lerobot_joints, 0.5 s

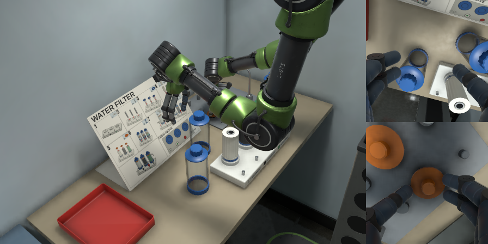R joints -12 22 44 -40 -51 -102, 590 -164 843, -3 4 -100, -71 70 5, 37, tips 0 -27 146, 12 27 147, -12 28 147. L joints 0 2 110 35 -100 109, 486 170 1065, 4 9 -100, 17 -98 -8, 66, tips 0 42 146, 12 -41 147, -12 -41 147. Torso joints 833. Base. Camera -190 897 1774, 53 -59 -60, -77 -63 -6
{"right_j1.pos": -11.8, "right_j2.pos": 22.0, "right_j3.pos": 44.5, "right_j4.pos": -39.9, "right_j5.pos": -51.2, "right_j6.pos": -101.8, "right_grip.pos": 29, "right_thumb_x.pos": 0.0, "right_thumb_y.pos": -26.7, "right_thumb_z.pos": 145.8, "right_index_x.pos": 11.5, "right_index_y.pos": 27.1, "right_index_z.pos": 146.5, "right_middle_x.pos": -11.5, "right_middle_y.pos": 27.6, "right_middle_z.pos": 146.6, "left_j1.pos": -0.2, "left_j2.pos": 2.1, "left_j3.pos": 109.9, "left_j4.pos": 34.9, "left_j5.pos": -100.1, "left_j6.pos": 108.5, "left_grip.pos": 52, "left_thumb_x.pos": 0.0, "left_thumb_y.pos": 42.0, "left_thumb_z.pos": 145.7, "left_index_x.pos": 11.5, "left_index_y.pos": -40.8, "left_index_z.pos": 146.6, "left_middle_x.pos": -11.5, "left_middle_y.pos": -40.9, "left_middle_z.pos": 146.8, "t1.pos": 833.2, "forward.pos": 0.0, "left.pos": 0.0, "turn_left.pos": 0.0}

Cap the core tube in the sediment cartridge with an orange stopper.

{"right_j1.pos": -11.8, "right_j2.pos": 22.0, "right_j3.pos": 44.4, "right_j4.pos": -40.0, "right_j5.pos": -51.2, "right_j6.pos": -101.7, "right_grip.pos": 14, "right_thumb_x.pos": 0.0, "right_thumb_y.pos": -15.3, "right_thumb_z.pos": 145.8, "right_index_x.pos": 11.5, "right_index_y.pos": 17.8, "right_index_z.pos": 146.5, "right_middle_x.pos": -11.5, "right_middle_y.pos": 18.3, "right_middle_z.pos": 146.6, "left_j1.pos": -0.2, "left_j2.pos": 2.1, "left_j3.pos": 109.8, "left_j4.pos": 34.9, "left_j5.pos": -100.1, "left_j6.pos": 108.5, "left_grip.pos": 52, "left_thumb_x.pos": 0.0, "left_thumb_y.pos": 41.9, "left_thumb_z.pos": 145.7, "left_index_x.pos": 11.5, "left_index_y.pos": -42.0, "left_index_z.pos": 146.6, "left_middle_x.pos": -11.5, "left_middle_y.pos": -40.6, "left_middle_z.pos": 146.8, "t1.pos": 833.2, "forward.pos": 0.1, "left.pos": 0.0, "turn_left.pos": 0.0}
